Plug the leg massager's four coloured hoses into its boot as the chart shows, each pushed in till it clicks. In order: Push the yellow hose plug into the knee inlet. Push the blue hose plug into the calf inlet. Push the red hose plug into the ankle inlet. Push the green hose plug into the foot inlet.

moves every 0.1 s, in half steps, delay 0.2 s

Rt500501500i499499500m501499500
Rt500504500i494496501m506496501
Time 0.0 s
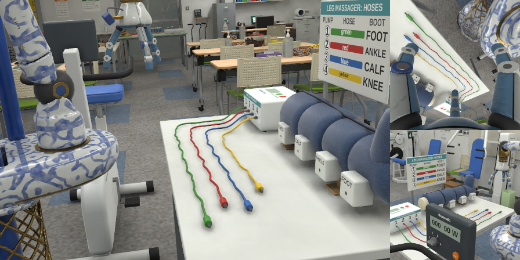C517 R461533507500600501454499589142t500418647i571541647m429541647e380470510

Rt500520505i478487506m522487506
Rt500521505i476487505m524487505
Rt500521504i476487504m524487504
Rt500513501i476487501m524487501
Rt500510500i478487499m522487499
Rt500509499i480488498m520488498
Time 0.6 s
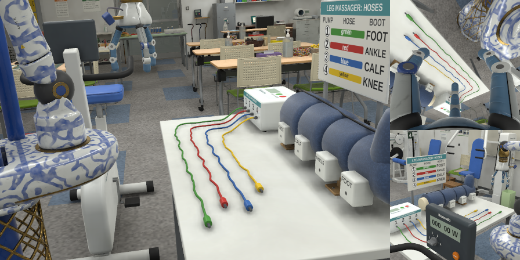C517 R461533507500600501454499589093t500442652i545526652m455526652e380470510

Rt500510497i481489497m518489497
Rt500512496i483490497m517490497
Rt500510496i484491496m516491496
Ri488493497m512493497
hold
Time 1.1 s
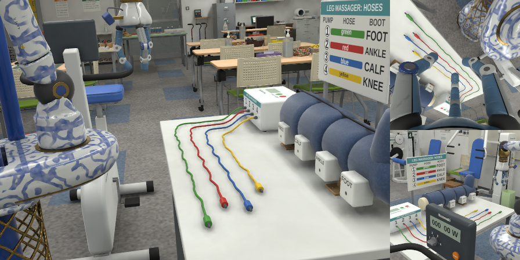C517 R461533507500600501454499589038t500458648i516510650m483510650e380470510

hold
B499498500
B496492500
B492485500
B488478500
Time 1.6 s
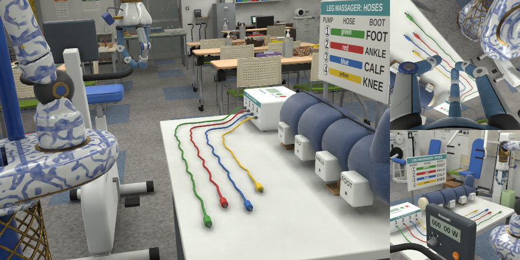C517 R461533506500600501454499589021t500462647i507504647m492504647e380470508

B485472500
B482468500
B480464500
B480463500
B481464500
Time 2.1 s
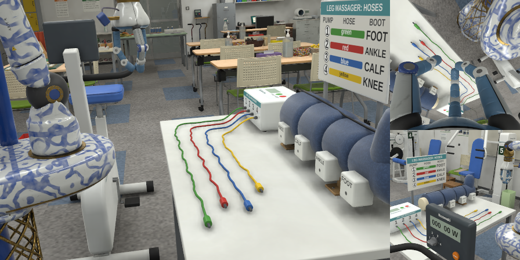C517 R460533489500600501454499589021t500462647i507504647m492504647e380470490

B482466500
B484470500
B486475500
B490482500
B494489500
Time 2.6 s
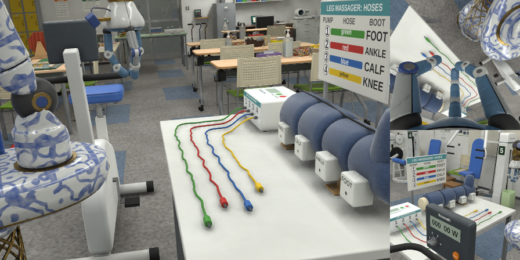C517 R460533468500600501454499589021t500462647i507504647m492504647e379470470

hold
hold
hold
hold
hold
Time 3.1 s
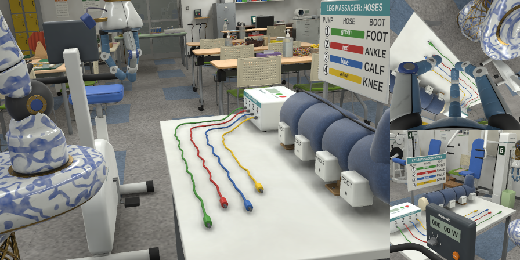C517 R460533464500600501454499589021t500462647i507504647m492504647e379470467

hold
R530524512498518494500
R560548523496538486500
R574558531494546484500
R576562531494548482500
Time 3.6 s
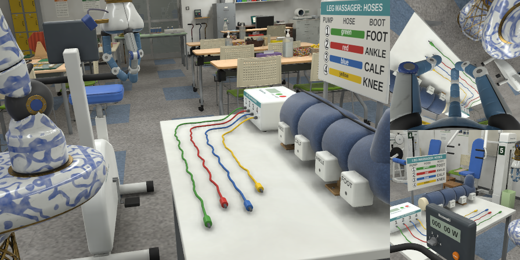C517 R465536466503600500462501593021t500462647i507504647m492504647e383469471

R580564533494550480500
R582564533494552480500
R582566535494552478500
R582568535494552478500
R582566535494550480500
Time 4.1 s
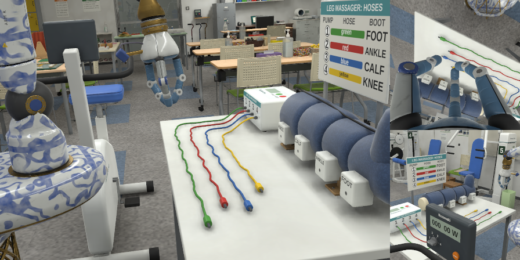C517 R487553474516598489510510599021t500462647i507504647m492504647e402467486

R582564535494550480500
R584566535494552478500
R582568535494550478500
R580568535494550480500
R582568535494550480500
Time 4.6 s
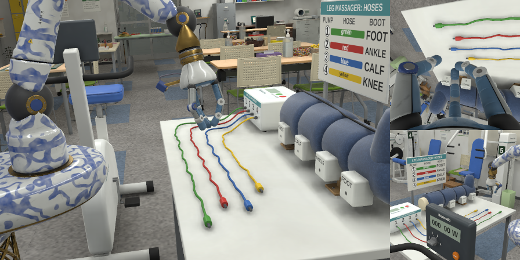C517 R509572483523594473557510582021t500462647i507504647m492504647e427475507

R582568533494550478500e577590589
R580570533494550478500e577606585
R578574533494550480500
R570578529494550480500
R548578519494542482500
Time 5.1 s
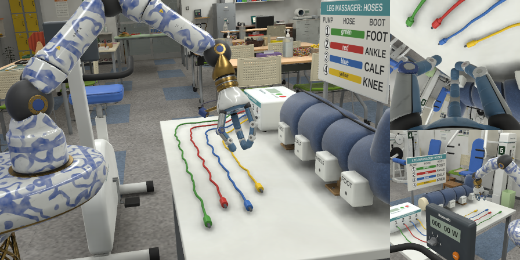C517 R531590492521588456589501545021t500462647i507504647m492504647e449501529

R524568512496532486500
R508542506498518490500
hold
R500500500
hold
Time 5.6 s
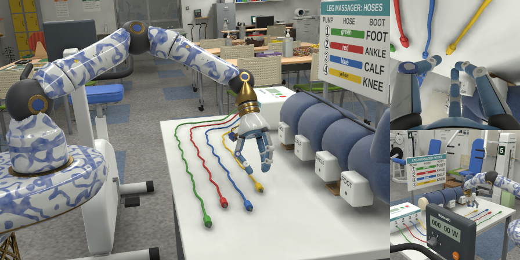C517 R540606496516583447598492516021t500462647i507504647m492504647e457520535

hold
hold
R500518496500502500500
R500536490500506500500
R500540492
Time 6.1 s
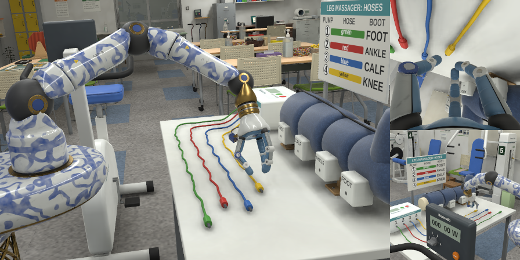C517 R540607496516583447598491516021t500462647i507504647m492504647e458520535

R498534498502502500500
R498526500
R500518498
hold
R500502500
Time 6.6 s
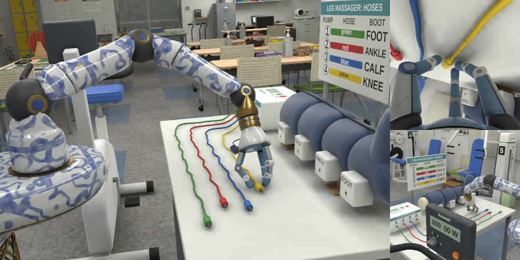C517 R540616495515584447599491513021t500462647i507504647m492504647e460525535

Rt500501500
hold
Rt500503500i497498499m503498499
Rt500505500i496498499m504498499
hold
Rt500505500
Rt500505500
Rt500505500i497499499m503499499
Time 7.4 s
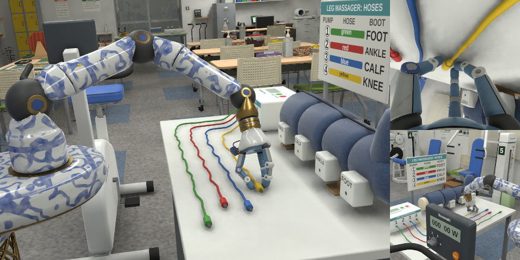C517 R540616495514584447599491513016t500467647i506503647m493503647e460526535

Rt500505500
Rt500505500
Rt500501499
Rt500514494i481490486m520490486
Rt500527486i467482469m533482469
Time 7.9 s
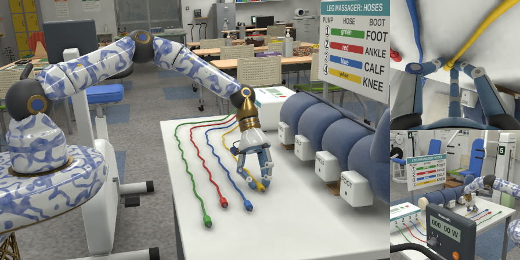C517 R540616495515584447599491513012t500472647i506503648m493503648e460526535

Rt500528486i465481467m535481467
Rt500524489i469483472m531484472
Rt500523489
hold
hold
hold
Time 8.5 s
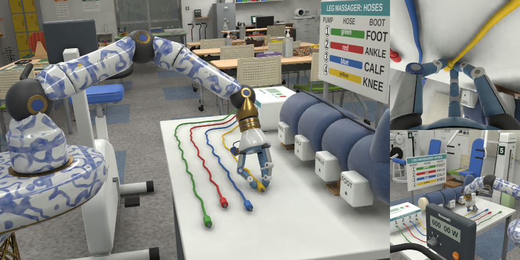C517 R540616495515584447599491513008t500475645i505502646m495501646e460526535

hold
R500496500
R500480502500496500500
R498466510498488500500
R498464538498472500500
R499470570500456500500
R497480586500450500500
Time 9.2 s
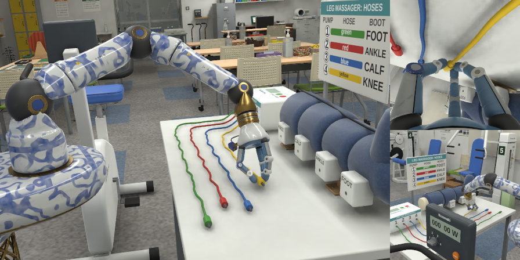C517 R540610499521583449597491524008t500475645i505502646m495501646e456520537

R495488592500448500500t500526487i466481467m534482467
R497494594500448500500t500529484i464480462m537481462
R497498594500450500500t500532481i461478456m539479456
R497500592500450500500
R497500592500448500500
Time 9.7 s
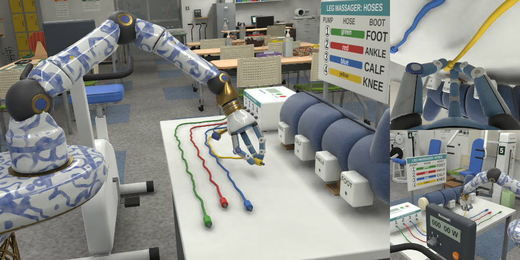C517 R540607524542583464574491567007t500475645i504502646m495501646e446511542

R499500592502448500500t500531482
R501500590502448502500
R505500590500448502500
R511500588502448500500
R525504582502448500500
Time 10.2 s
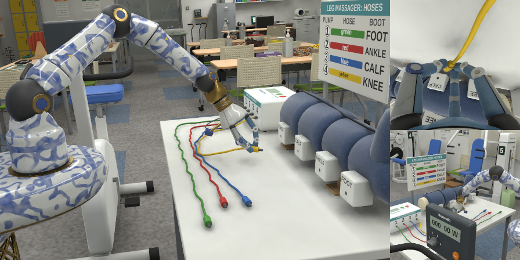C517 R540607550554583488532492594007t500476644i504502646m495501646e444507541

R539506570502450500500
R547506543502458500500
R548504517502470500500
R530502502502484500500
R512500498502494500500
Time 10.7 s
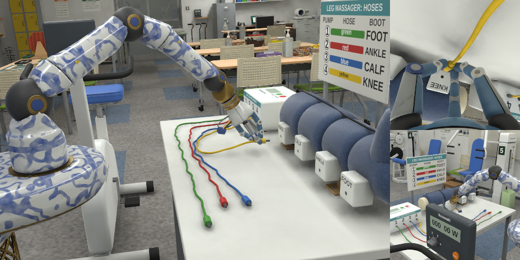C517 R550609567554583511492492599007t500476644i504502646m495501646e456511531

Rt500529484i463479460m537480460
Rt500524488i468482469m533483469
R500500498t500522490i470483472m531484472
hold
R500500498
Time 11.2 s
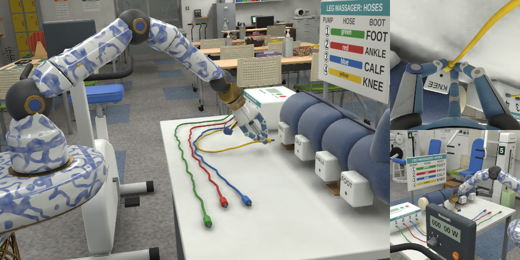C517 R551609567554583513489492599007t500475645i504502646m495501646e457511529

R500500498
hold
R500498498
hold
hold
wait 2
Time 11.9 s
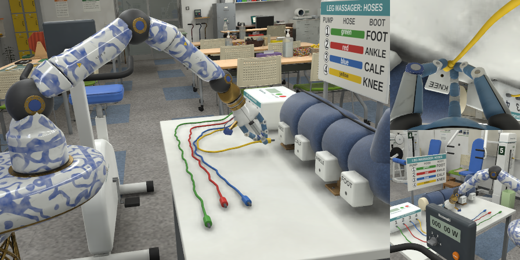C517 R551609566554583513489491599008t500475645i504502646m495501646e458511528

hold
R512488502500492502500
R524478504500486504500
R526484502500490504500t500524488i468482470m532483470
R518494502t500522489i469483472m531484472
R514500500
R514500500
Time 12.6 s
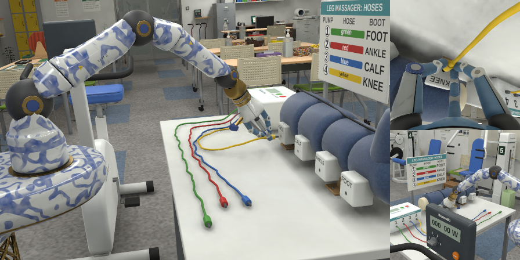C517 R556606567551584516482492598008t500475645i504502646m495501646e462513523

R514500502
R512500502
R514498502t500525487i466481467m534482467
R516500500502498498500t500529484i463479461m536481462
R512500500t500531482i461478456m539479457
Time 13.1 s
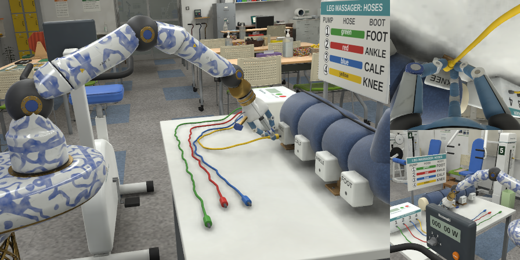C517 R559606567551584516483491598008t500475645i505502646m495501646e464517523

R512500502500500498500
R514500502
R516500502
R518500502
R520500502
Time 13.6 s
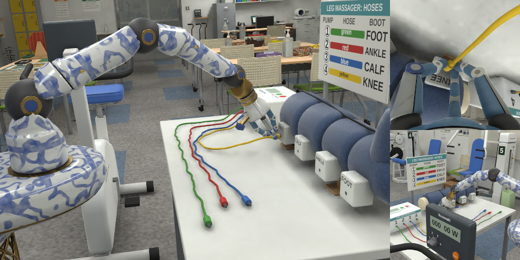C517 R560606567551584516483491598007t500476644i505502646m496502646e464518522

hold
hold
R506500502
R500500500
R498500500
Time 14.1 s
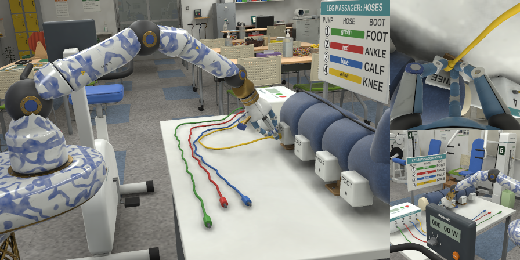C517 R561606568551584516483491598007t500476644i505502646m496502646e465518522

R496500500
hold
Rt500528485i464479461m536480462
Rt500531482i461478456m538479456
hold
Rt500514494i473485477m526486478
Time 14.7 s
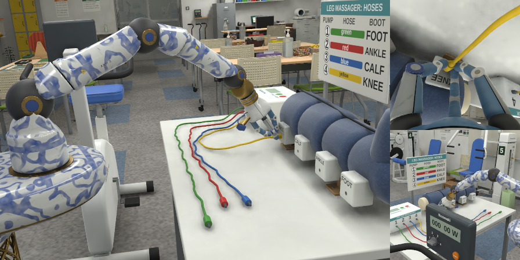C517 R560606567552584517482491598007t500476644i505502646m495502646e464517522

Rt500482500i502502500m498502500
Rt500479499
Rt500480498i502502500
R500498498t500492500m500502500
Rt500503502
Rt500507503
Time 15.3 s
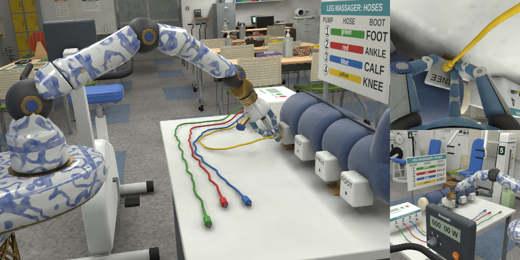C517 R560606568552584517482491598025t500455643i507504647m493503646e464517522

Rt500506502
hold
Rt500502501
hold
hold
hold
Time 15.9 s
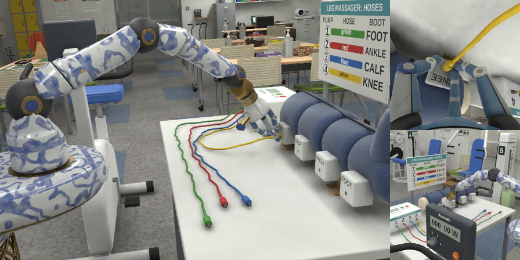C517 R560606567552584517482491598020t500463647i508504647m493503647e464517522

R484482502500502500500
R466466498500506500500
R454458473500520500500
R451462441500538500500
R455472411498548500500
R461484392498552500500
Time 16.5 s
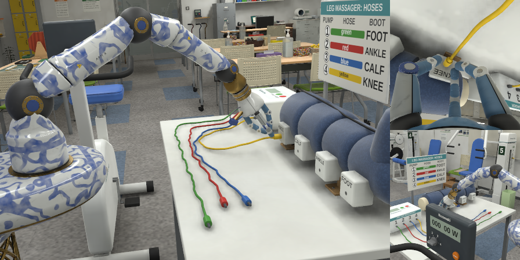C517 R553599563553584512493491599020t500463647i508504647m493503647e455504525

R467492384498552502500
R469496382498552502500e468484520
R469498382498552500500e474490520
R469498384498552500500
R471500382498552500500
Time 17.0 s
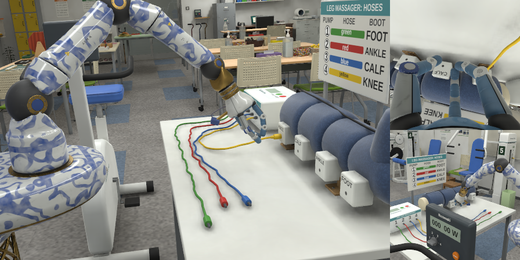C517 R543596532552584486540490591020t500463647i508504647m493503647e444496529

R471502382496552500500
R471502382496552500500
R471504382498552500500
R471510382498552502500
R475518392498550502500
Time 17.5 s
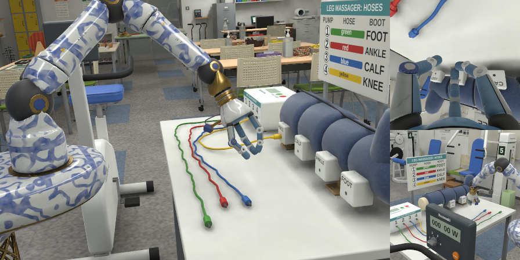C517 R534596499540584463578491562020t500463647i508504647m493503647e445497529

R481534422498544500500
R489544456498532500500
R496532480500518500500
hold
hold
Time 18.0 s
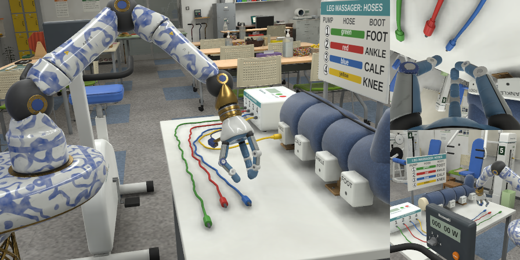C517 R529605478522584450596492528020t500463647i508504647m493503647e453505528

hold
hold
hold
R500520498
R500540498500502500500
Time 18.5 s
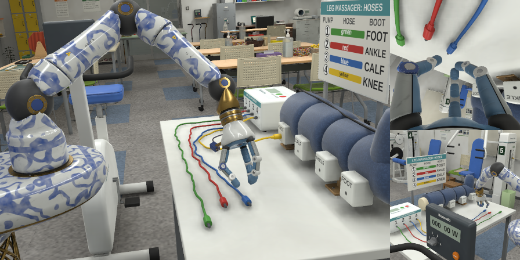C517 R529605477522584450596491527020t500463647i508504647m493503647e453505528

R500542498
R500536498
R500528498
R500520500500500500500
hold
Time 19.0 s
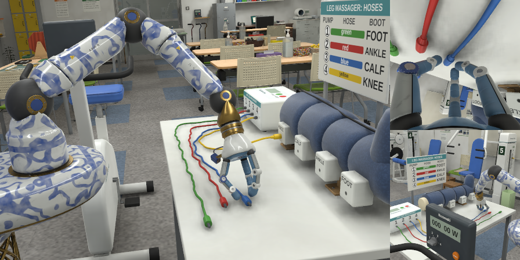C517 R529615477521584450596491526020t500463647i508504647m493503647e457511529

hold
R500500500t500499500
hold
Rt500503500i497499500m503499500
Rt500505500i496498500m504499500
hold
Rt500505500
Rt500505500m503499499
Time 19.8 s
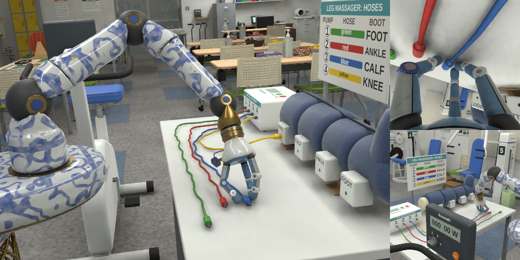C517 R529616477521584450596491526017t500466647i507503648m493503647e457512530

Rt500505500
Rt500505500
Rt500503500
R500496500t500512496i483491489m517491489
R500480502500494500500t500523489i470483475m530484475
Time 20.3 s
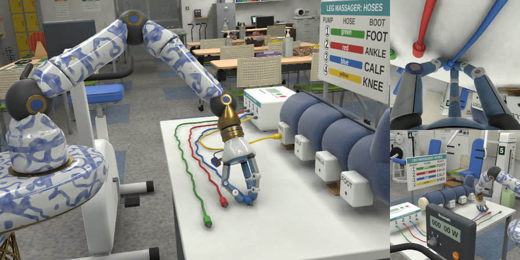C517 R529616477521584450596491526012t500472647i506503648m493503648e457512530

R502464510500484500500t500527486i466481468m534482469
R508464534500468500500t500524487i468482470m532483470
R517470560500456500500t500524488i467482470m533483471
R521480574500450500500t500526487i466481467m534482468
R523490578500446500500t500528485i463479462m537480463
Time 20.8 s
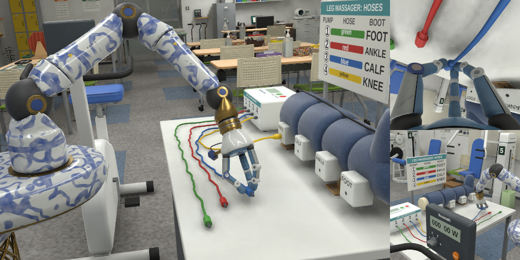C517 R530610482530584454590491543008t500475645i505502647m495502647e452504529

R525496578500446502500t500531482i461477456m540478457
R525498580502446502500t500533480i460477453m541478454
R525498580502446500500
R527500578502448500500
R531500576502448500500t500532481
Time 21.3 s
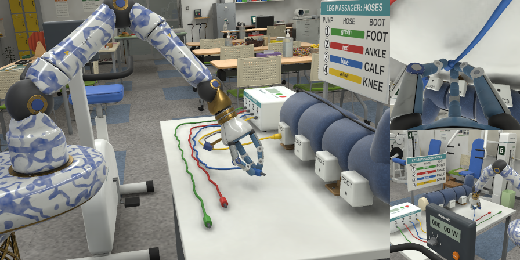C517 R537607505548584474558492581007t500476645i505503647m495501647e449499526

R535502572502446500500
R545504563502446502500
R555506553502448502500
R556504531504454500500
R552502513504464500500
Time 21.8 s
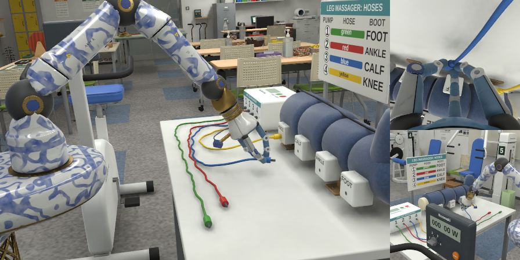C517 R548608525554584500511493599007t500476645i505503647m495502647e458500512

R532500502504480500500
hold
R500500498t500530483i461477457m539479458
Rt500525488i466480467m534481468
Rt500523489i468481470m532482471
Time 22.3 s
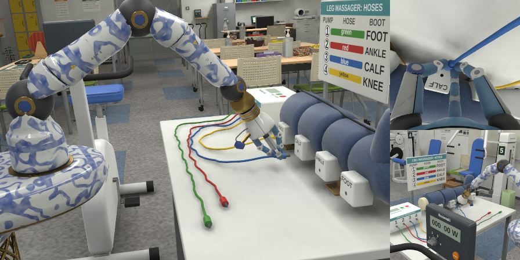C517 R556608529552584513489491599007t500476645i505503647m495502647e465505499

hold
R508494500500496498500
R522484500500486496500
R528482500500486496500
R522490500502492498500t500525487i466480467m534482467
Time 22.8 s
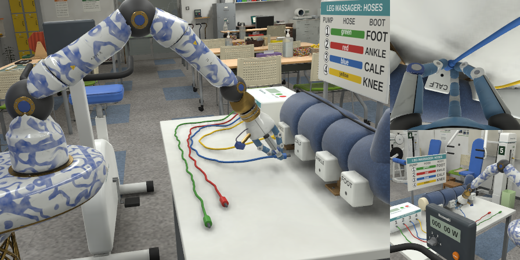C517 R558607529553584515486491599007t500476645i505503647m495502647e466505496

R516496504t500523489i467481470m533483470
R514498500
R512500502
R512500502
R514500502t500526486i464479464m535481465
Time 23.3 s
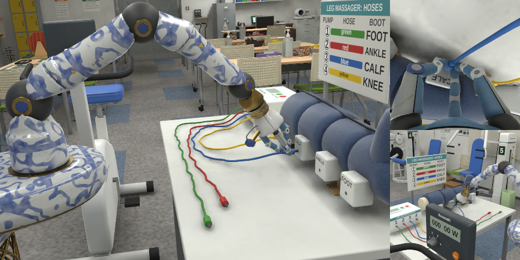C517 R563605530553583518481491598007t500476645i505503648m495502647e468509493

R516500502t500530484i461478459m538479460
R514500500t500532481i459476453m540478454
R514498500
R514500502500500498500
R516500502
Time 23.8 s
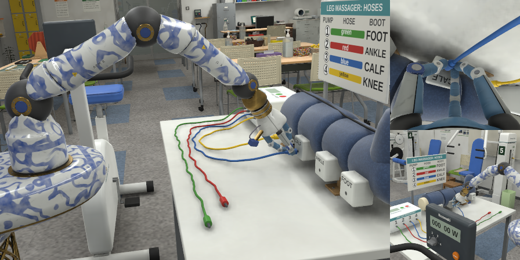C517 R565605530553583518481491598007t500477645i506503648m496502647e469511493

R518500502
R520500502
hold
hold
R506500500
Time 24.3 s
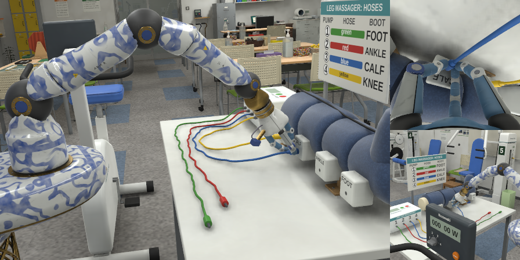C517 R566605530553583518481491598006t500477644i506503648m497502647e470512493

R500500500
R498500500
R496498498
R496498498
Rt500528485i461477458m537479460
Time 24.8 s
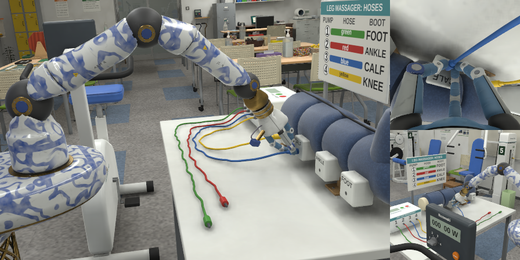C517 R566605530553583518481491598006t500477644i505503648m496502647e469511493

Rt500531481i459476452m539477454
hold
Rt500514493i470483473m528484475
Rt500479500i502501499m497502500
Rt500480499
Rt500481498
R498500498t500493500
